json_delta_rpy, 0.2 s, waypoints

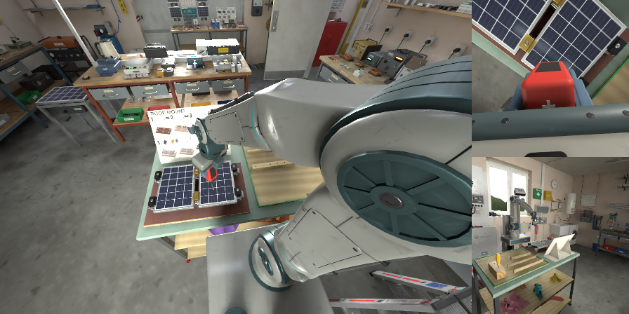R 354 178 267, 16 15 -98, 65 -76 -1, 42. Base. Camera 0 138 738, 64 -11 -76, -17 -99 0

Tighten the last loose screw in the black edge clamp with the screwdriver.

{"arm": {"position": {"x": -1.7, "y": -44.7, "z": 0.9}, "rotation": {"roll": 0.0, "pitch": 0.0, "yaw": 20.5}, "grip": 0.29}, "base": {"forward": 0.1, "left": 0.0, "turn_left": 0.0}}
